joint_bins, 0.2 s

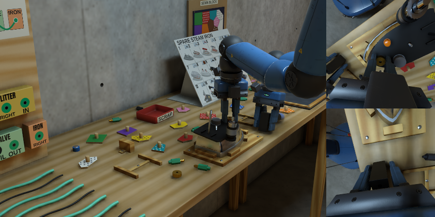R joints -13 9 78 14 -86 91, 469 -72 23, -4 23 -97, 98 18 0, 46. L joints -16 10 90 0 -100 165, 479 98 92, -1 0 -100, 51 86 0, 23. Torso joints 845. Base. Camera -305 1007 536, 73 -60 -33, -64 -77 -2

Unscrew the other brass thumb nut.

128 128 128 128 128 128 124 128 128 128 128 128 133 104 128 128 128 128
